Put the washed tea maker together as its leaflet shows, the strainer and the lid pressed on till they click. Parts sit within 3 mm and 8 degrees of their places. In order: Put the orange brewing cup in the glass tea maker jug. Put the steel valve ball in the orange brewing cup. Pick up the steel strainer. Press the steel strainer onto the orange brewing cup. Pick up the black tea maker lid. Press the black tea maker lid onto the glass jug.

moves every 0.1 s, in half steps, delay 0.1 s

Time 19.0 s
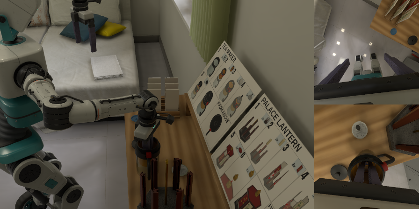C534 R490716474500600500461500408013e426636436 L415650591500600500566500425128e351595629

hold
hold
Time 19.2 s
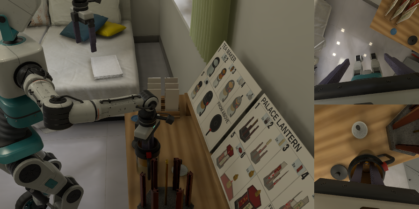C534 R490716474500600500461500408023e426636436 L415650591500600500566500425128e351595629

hold
R500472500
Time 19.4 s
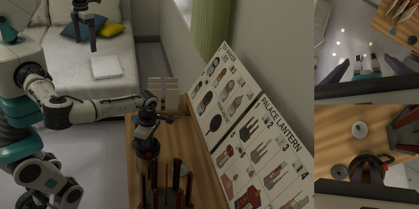C534 R490716474500600500461500408023e426636436 L415650591500600500566500425128e351595629

R500442500
R500418500
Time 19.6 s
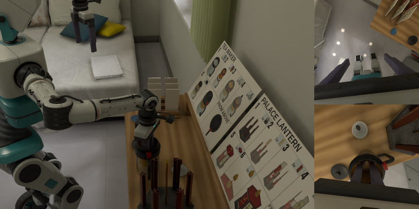C534 R490713474500600500461500408023e426635436 L415650591500600500566500425128e351595629

R500408500
R506422500500502500500
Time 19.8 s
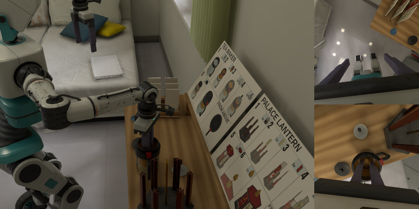C534 R490704474500600500461500408023e425635436 L415650591500600500566500425128e351595629

R518444499500504500517
R548472500500506500500
